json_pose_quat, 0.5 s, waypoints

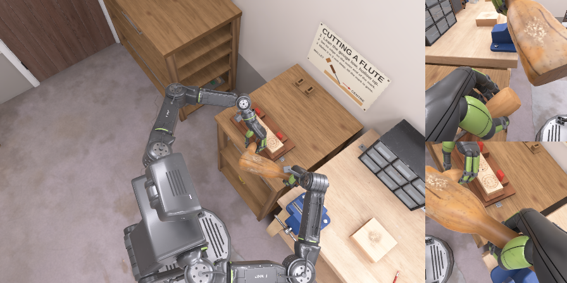R 488 -22 1053, -42 -4 -91, 61 73 -31, 0, tips 17 49 120, 21 55 125, 6 44 121, -11 43 119, -27 50 108. L 449 201 976, -38 -36 -85, -66 75 -3, 32, tips 15 -22 124, 21 -70 125, 4 -69 125, -13 -64 122, -27 -66 109. Base. Camera 95 -264 2278, 14 39 -91, 93 -38 -2
{"right": {"position": [0.488, -0.022, 1.053], "rotation": [0.191, -0.353, -0.911, 0.097], "gripper": 0.000, "thumb": [0.017, 0.049, 0.120], "index": [0.021, 0.055, 0.125], "middle": [0.006, 0.044, 0.121], "ring": [-0.011, 0.043, 0.119], "little": [-0.027, 0.050, 0.108]}, "left": {"position": [0.449, 0.201, 0.976], "rotation": [0.247, 0.334, -0.903, 0.107], "gripper": 0.032, "thumb": [0.015, -0.022, 0.124], "index": [0.021, -0.070, 0.125], "middle": [0.004, -0.069, 0.125], "ring": [-0.013, -0.064, 0.122], "little": [-0.027, -0.066, 0.109]}, "base": [0.000, 0.000, 0.000]}

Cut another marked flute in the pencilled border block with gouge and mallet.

{"right": {"position": [0.460, -0.049, 1.079], "rotation": [0.217, -0.302, -0.923, 0.103], "thumb": [0.020, 0.081, 0.099], "index": [0.019, 0.024, 0.107], "middle": [0.005, 0.040, 0.118]}, "left": {"rotation": [0.246, 0.328, -0.905, 0.110], "gripper": 0.017, "thumb": [0.018, -0.059, 0.110], "index": [0.021, -0.050, 0.119], "middle": [0.005, -0.058, 0.121], "ring": [-0.012, -0.059, 0.120]}, "base": [0.000, 0.000, -0.001]}
